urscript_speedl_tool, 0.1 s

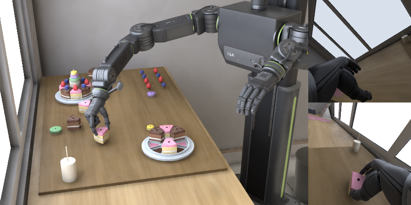R -198 742 1335, 28 93 -25, -68 0 -74, 26, tips 13 13 104, 12 66 105, 5 37 54, -8 34 49, -18 33 44. L 251 531 1059, -26 93 -26, 66 37 66, 60, tips 13 -3 105, 17 -76 105, 4 -75 105, -10 -76 102, -23 -77 91. Base. Camera 803, -1 43 90, 100 1 0

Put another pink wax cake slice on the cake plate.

speedl(in_tool([0.146, -0.086, -0.007, -0.28, -0.03, 0.56]), a=5) # right
rq_move(221) # right
set_thumb([0.000, 0.000, 0.000]) # right
set_index([0.000, 0.000, 0.000]) # right
set_middle([0.000, 0.000, 0.000]) # right
set_ring([0.000, 0.000, 0.000]) # right
set_little([0.000, 0.000, 0.000]) # right
speedl(in_tool([0.000, 0.000, 0.000, 0.00, 0.00, 0.00]), a=5) # left
rq_move(66) # left
set_thumb([0.000, 0.000, 0.000]) # left
set_index([0.000, 0.000, 0.000]) # left
set_middle([0.000, 0.000, 0.000]) # left
set_ring([0.000, 0.000, 0.000]) # left
set_little([0.000, 0.000, 0.000]) # left
set_base([0.000, 0.000, 0.00])
